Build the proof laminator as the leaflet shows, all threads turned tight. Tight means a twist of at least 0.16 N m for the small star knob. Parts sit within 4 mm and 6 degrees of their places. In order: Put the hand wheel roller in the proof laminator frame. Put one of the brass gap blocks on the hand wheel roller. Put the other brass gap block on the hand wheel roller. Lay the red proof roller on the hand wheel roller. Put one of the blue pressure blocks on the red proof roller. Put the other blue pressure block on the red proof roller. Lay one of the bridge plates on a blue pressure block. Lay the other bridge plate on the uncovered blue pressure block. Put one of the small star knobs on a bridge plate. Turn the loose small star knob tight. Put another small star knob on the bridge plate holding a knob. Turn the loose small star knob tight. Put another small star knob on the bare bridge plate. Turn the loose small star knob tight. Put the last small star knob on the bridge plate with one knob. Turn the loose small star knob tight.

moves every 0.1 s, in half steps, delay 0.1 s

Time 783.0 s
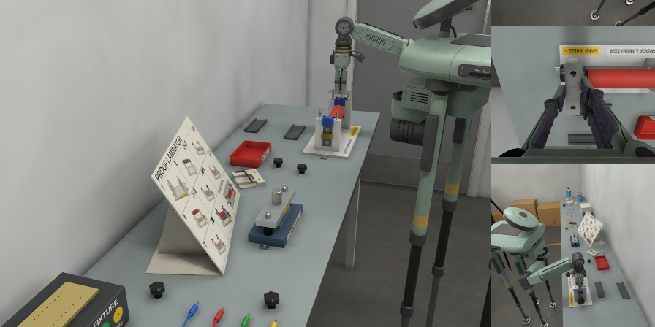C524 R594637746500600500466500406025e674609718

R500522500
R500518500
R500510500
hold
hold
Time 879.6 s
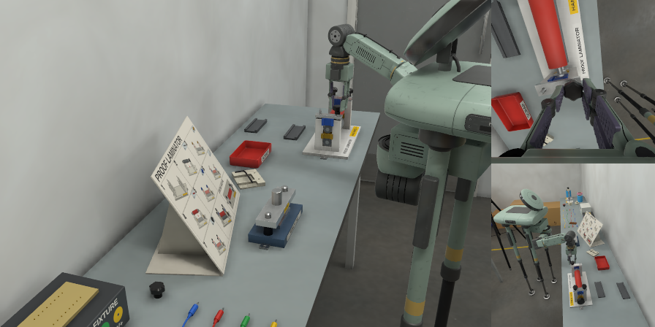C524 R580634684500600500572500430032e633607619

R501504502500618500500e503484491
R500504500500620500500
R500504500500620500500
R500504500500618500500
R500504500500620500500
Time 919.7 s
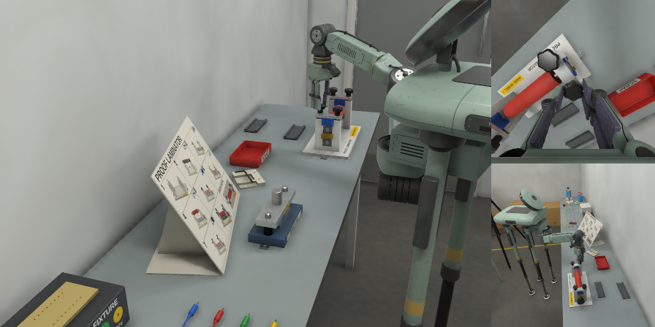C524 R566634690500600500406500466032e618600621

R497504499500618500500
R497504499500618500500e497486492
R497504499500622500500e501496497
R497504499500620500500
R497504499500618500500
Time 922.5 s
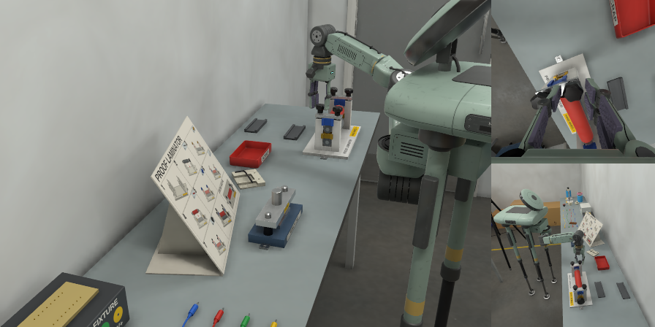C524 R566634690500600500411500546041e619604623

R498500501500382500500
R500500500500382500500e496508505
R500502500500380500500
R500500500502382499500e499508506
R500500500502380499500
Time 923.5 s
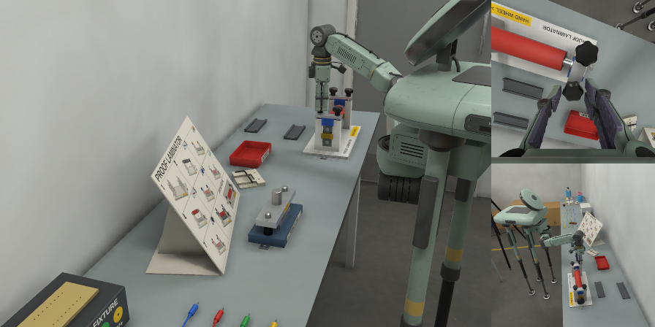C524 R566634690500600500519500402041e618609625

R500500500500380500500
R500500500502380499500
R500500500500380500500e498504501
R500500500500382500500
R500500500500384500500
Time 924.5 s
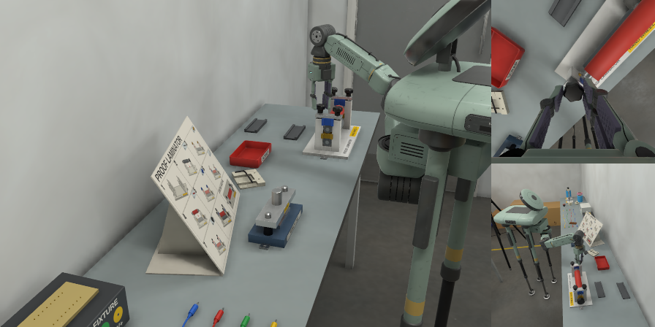C524 R566634690500600500599500513033e618609626

R500500500500618500500e503486493
R499500498500618500500
R499500498500622500500e501488494
R497500499500618500500
R497500499500618500500e499490496
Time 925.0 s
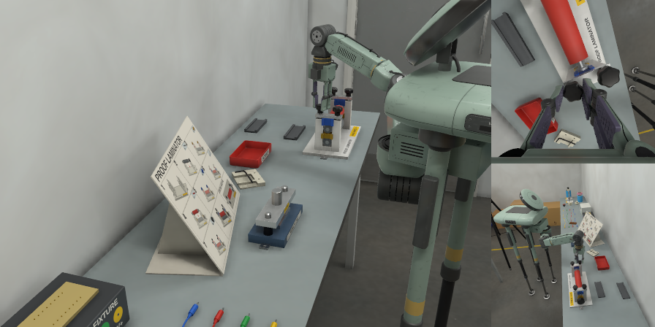C524 R566634690500600500556500417032e618607624

R497500499500620500500
R497500499500620500500e502486492
R497500499500618500500
R498500501500620500500
R498500501500618500500
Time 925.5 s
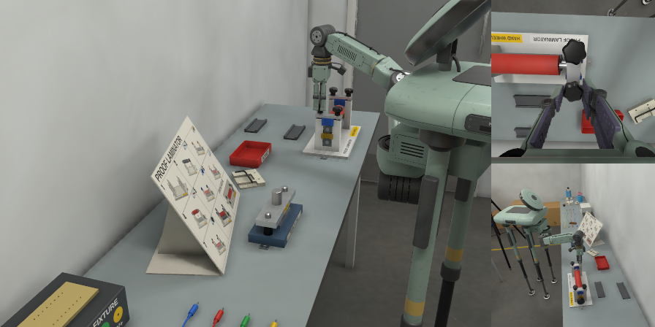C524 R566634690500600500449500414032e618604623

R497500499500618500500
R497500499500618500500e502488492
R498500501500620500500
R498500501500620500500e498486494
R498500501500618500500
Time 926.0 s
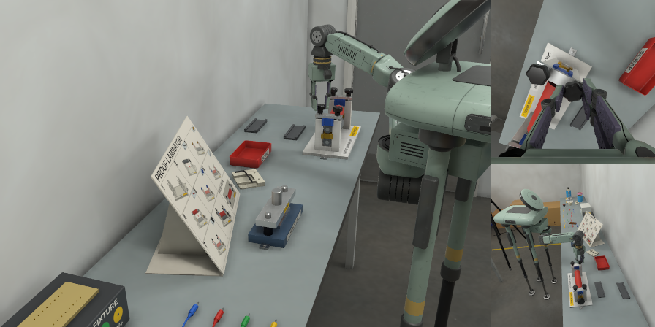C524 R566635690500600500400500509032e618601622

R498500501500618500500e497484492
R498500501500622500500
R498500501500620500500e496484491
R498500501500620500500
R500500500500618500500e500500500
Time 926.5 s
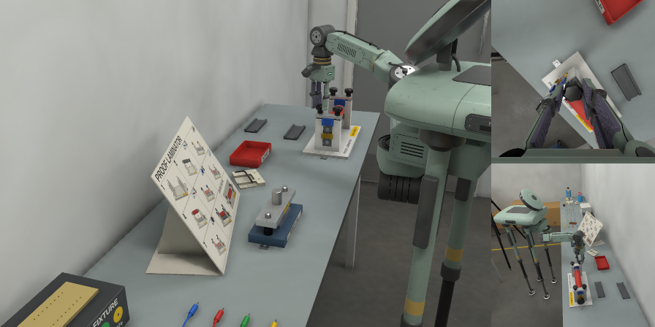C524 R566635690500600500464500593032e618598620

R500500500500620500500
R500500500500620500500
R500500500500612500500
R500500500500568500500
R500500500500526500500
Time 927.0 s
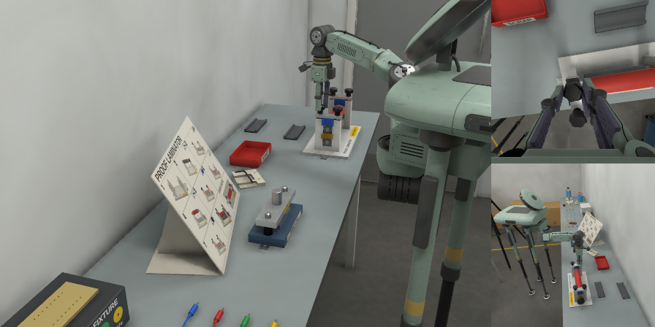C524 R566635690500600500557500582032e618597620

hold
hold
R500500500500450500510
R500500500500400500509
R500500500500384500500e501514509
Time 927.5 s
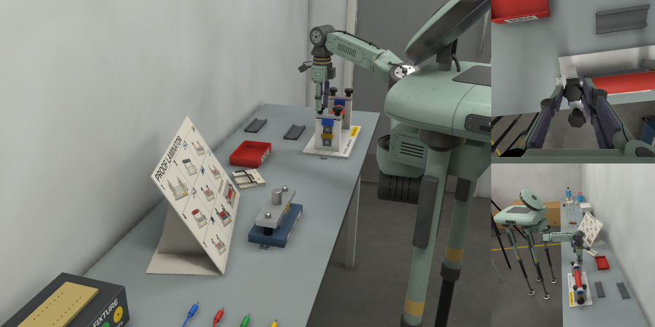C524 R566635690500600500525500597038e618599621

R500500500500384500500
R500500500500380500500e500512507
R500500500500380500500
R500500500500382500500e498512508
R500500500500380500500
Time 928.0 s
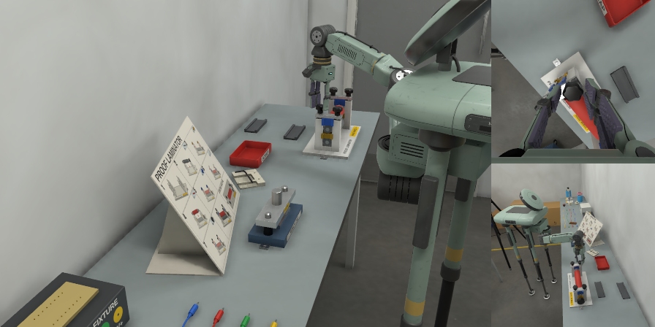C524 R566634690500600500424500565041e618603622

R499500498500382500500e499510506
R500502500500380500500
R500500500500378500500e498506504
R500500500502380499500
R500500500502382499500
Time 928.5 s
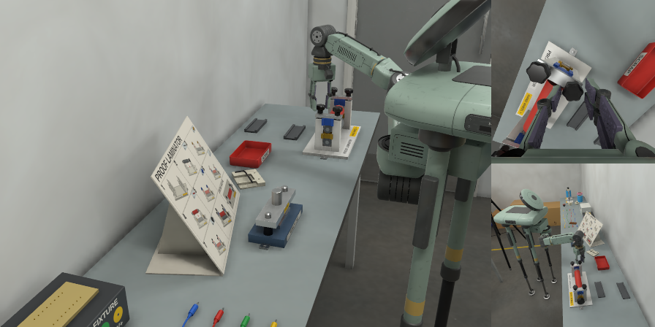C524 R566634690500600500409500459041e618606624

R500500500500382500500e499510506
R498500501500378500500
R500500500500380500500e498508504
R500502500500382500500
R500500500500382500500e498506504
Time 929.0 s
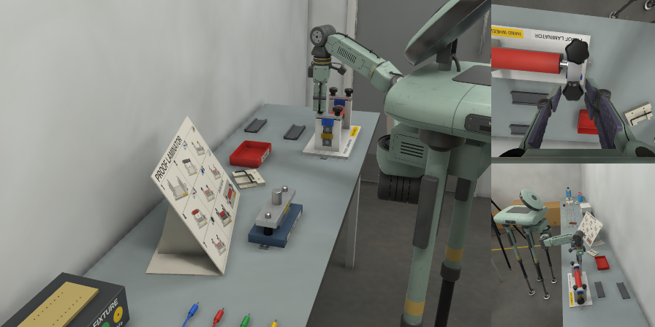C524 R566635690500600500496500400041e618609625

R500500500500382500500
R500500500500384500500e498506501
R500500500500378500500
R500500500502380499500e499504503
R500500500500382500500
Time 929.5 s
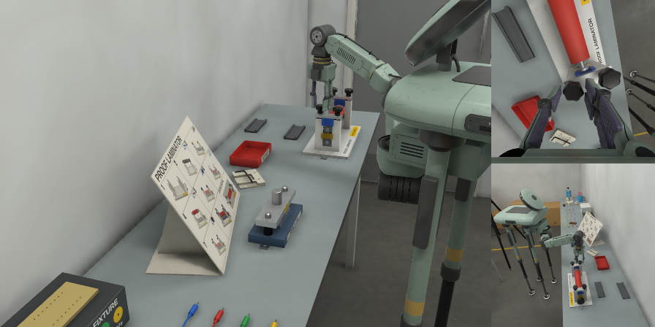C524 R566635690500600500589500454041e618610626

R500500500500382500500e500504500
R500500500501380502500
R500500500500396500483
R500500500500480500500e500500500
R500500500500570500500
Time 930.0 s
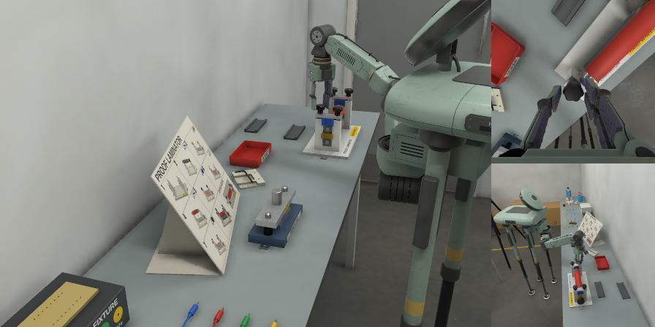C524 R566635690500600500595500532036e617612626

R502500499500612500500e503494498
R499500498500618500500
R499500498500620500500e502490496
R499500498500620500500
R499500498500618500500e501492497
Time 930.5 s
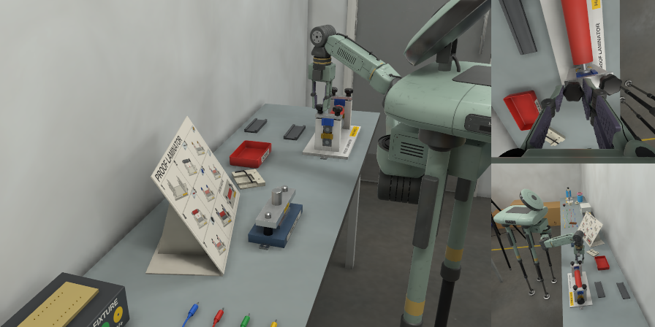C524 R566635690500600500572500431032e618610626

R499500498498618501500
R499500498498618501500e501490497
R499500498500620500500
R497500499500618500500e499490496
R497500499498620501500
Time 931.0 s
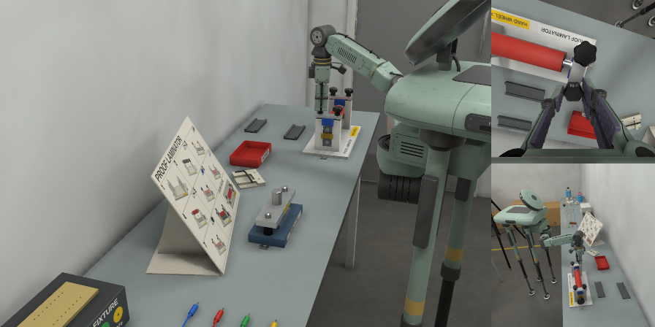C524 R566635690500600500469500405032e618608625

R497500499500618500500e499490496
R497500499500618500500
R497500499500622500500e499490496
R497500499500618500500
R498500501501620502500e501488494
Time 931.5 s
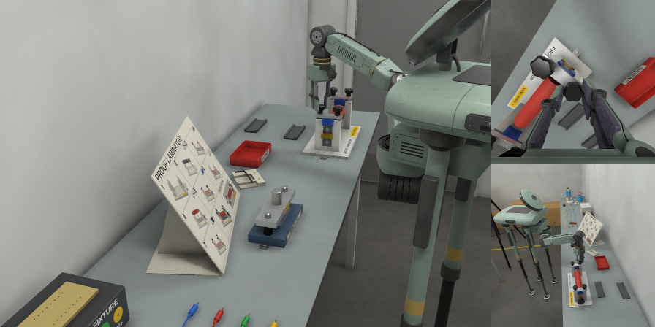C524 R566635690500600500401500487032e618605624

R498500501501618502500
R498500501500620500500e498486494
R498500501500620500500
R498500501500618500500e499484491
R498500501500618500500
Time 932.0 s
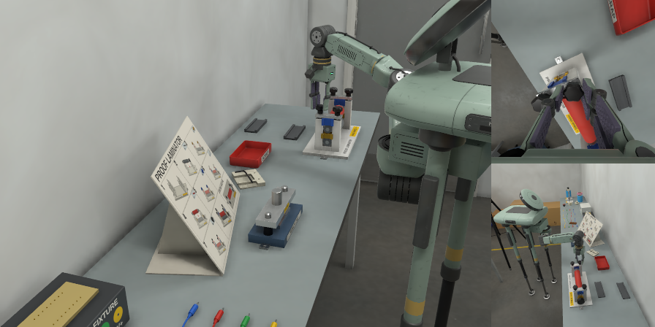C524 R566635690500600500445500584032e618602622

R498500501500618500500
R498500501500620500500e499484491
R500500500500622500500
R500500500500610500500
R500500500500568500500
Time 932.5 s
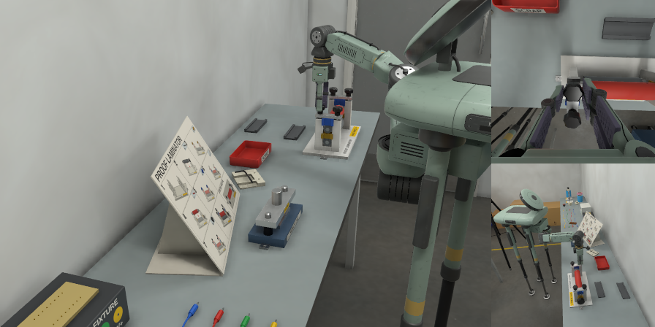C524 R566635690500600500549500587032e618599620

Re498492497
R500500500500504500500
hold
R500500500500492500510
R500500500500450500509
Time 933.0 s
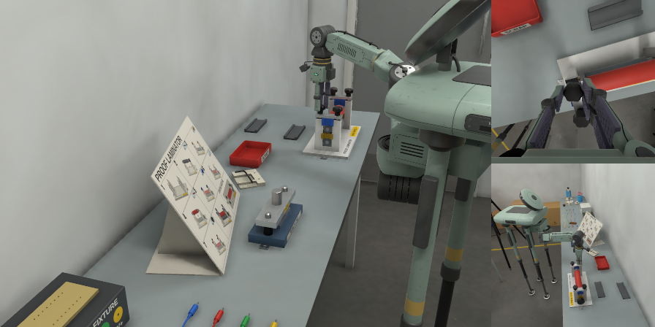C524 R566635690500600500556500583033e618598620

R500500500500406500500e502512506
R500500500500386500500
R500500500500382500500e500514507
R500500500500380500500
R500500500500382500500e502512506
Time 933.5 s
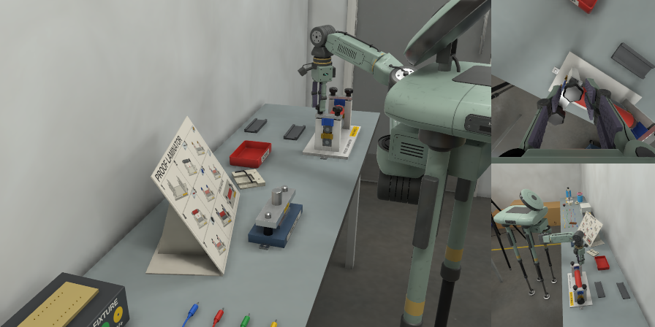C524 R566635690500600500459500591041e618602622

R500500500500382500500
R500500500502382499500e501512504
R500502500500380500500
R500500500500380500500e499510506
R500500500500380500500
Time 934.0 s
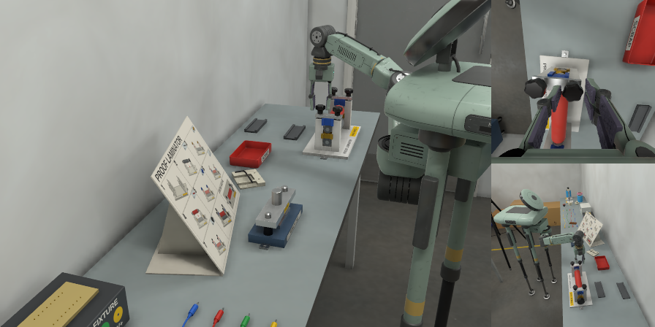C524 R566635690500600500400500503041e618605623

R500500500502380499500e501508504
R500500500500382500500
R500500500500382500500e498508504
R500500500500382500500
R500500500500382500500e499508503
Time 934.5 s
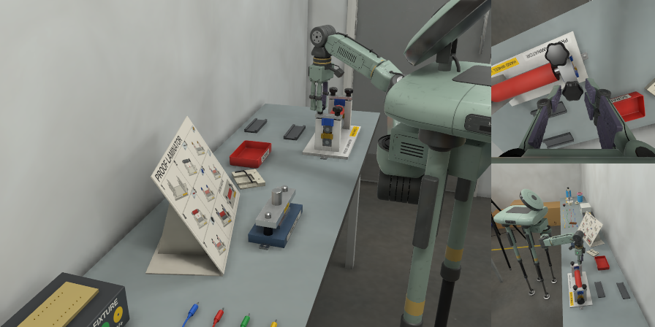C524 R566635690500600500453500412041e618608625

R500500500500380500500
R500500500500380500500e498508504
R498502501500380500500
R500500500500380500500e498502501
R500500500500382500500
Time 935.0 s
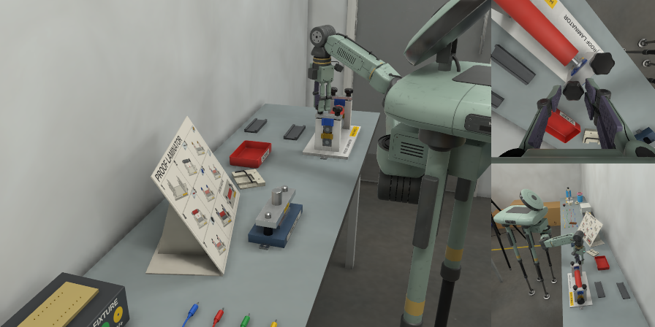C524 R566635690500600499560500420041e618610626

R500498500500382500500
R500502500501378502500e502506503
R500500500501380502500
R502500499502382499500
R500502500500398500483e498502501
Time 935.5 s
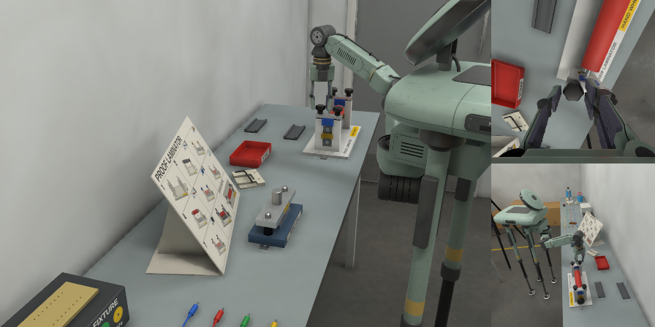C524 R566635690500600500600500507041e618611626

R500500500500480500500
R500498500500570500500e503476491
R500500500500610500500
R500500500500622500500e503482493
R500500500500622500500
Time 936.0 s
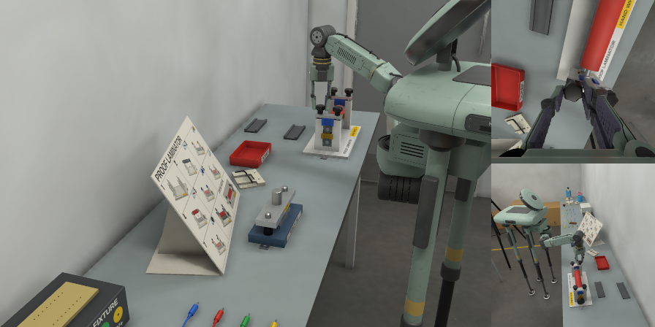C524 R566635690500600500595500469033e618608625

R500500500500618500500e499488496
R500500500500620500500
R499500498500622500500e499488496
R499500498500618500500
R499500498500620500500e499486496
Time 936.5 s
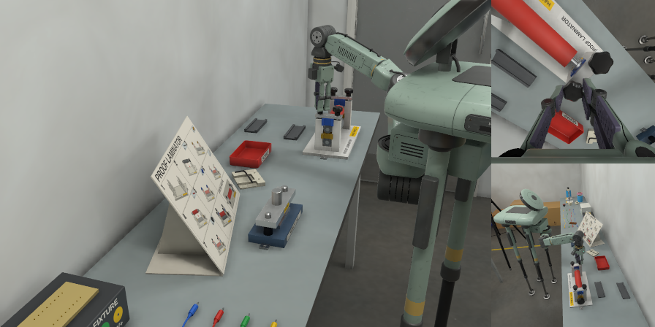C524 R566635690500600500524500403032e619606624

R500500500498618501500
R500500500498618501500
R497500499500620500500
R497500499500620500500e499490496
R497500499498618501500
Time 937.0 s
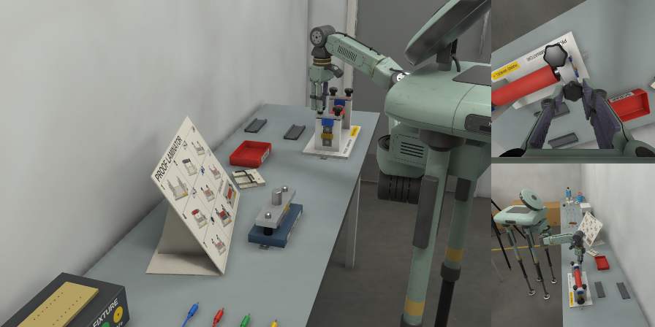C524 R566635690500600500417500445032e619603623

R498500501500618500500e497486492
R498500501500618500500
R498500501500620500500e499486491
R497500499500618500500
R497500499500620500500e497486492
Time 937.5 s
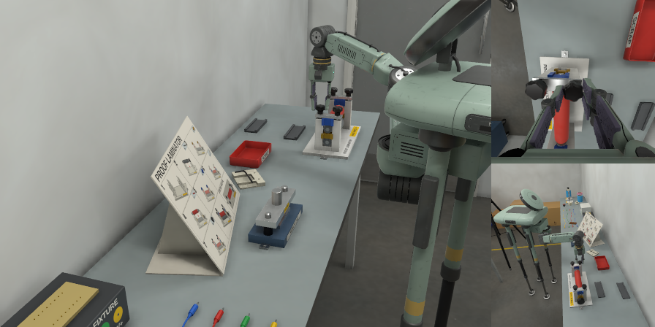C524 R566635690500600500413500550032e618600621

R498500501500622500500
R498500501500618500500
R498500501500620500500e503504501
R498500501500620500500
R498500501500620500500
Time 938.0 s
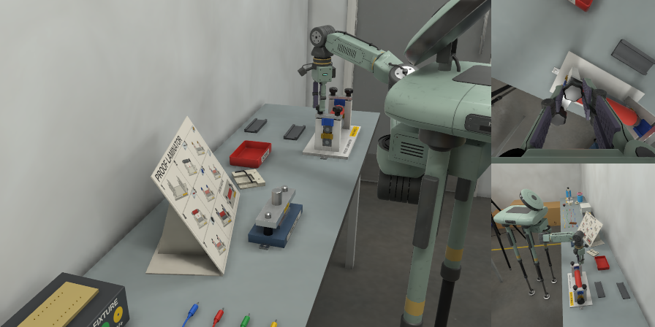C524 R566635690500600500508500600032e618599621

R498500501500612500500
R498500501500572500500e497488492
hold
hold
R500500500500500500500
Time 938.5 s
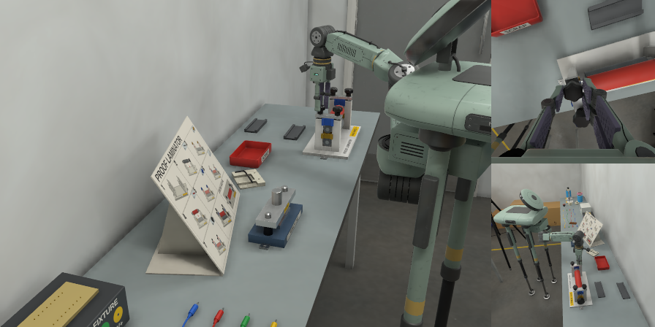C524 R566635690500600500558500581032e618597620

hold
R500500500500492500510
R498500501500456500509
R500500500500416500500
R500500500500400500500e503512505
R502500499500396500500
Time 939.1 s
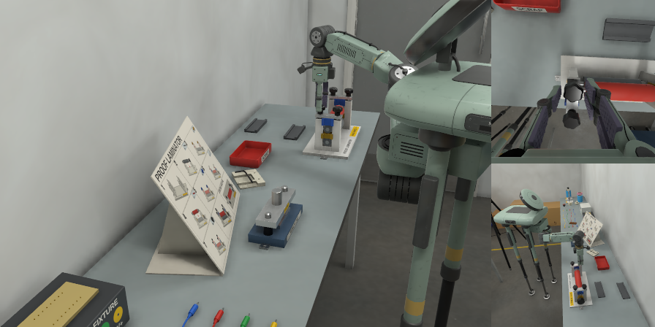C524 R566635690500600500510500599041e618599621

R500500500500396500500
R500502500500396500500e501512504
R500502500500396500500
R500498500500394500500
R500500500500396500500e501508504
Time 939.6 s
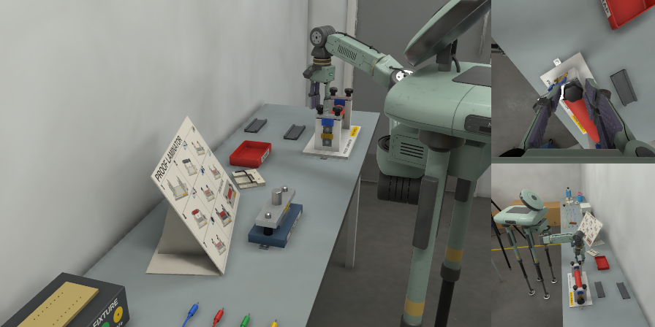C524 R566635690500600500423500563041e618603623

R500502500500396500500
R500500500500394500500
R500500500500394500500e499508506
R500500500500396500500
R500500500500396500500
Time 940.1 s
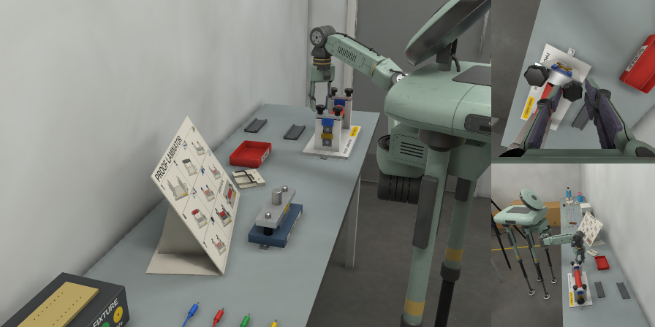C524 R566635690500600500404500471041e619606624

R500500500500394500500e499508503
R500500500500404500483
R500500500500438500500
R498502501500478500500
hold
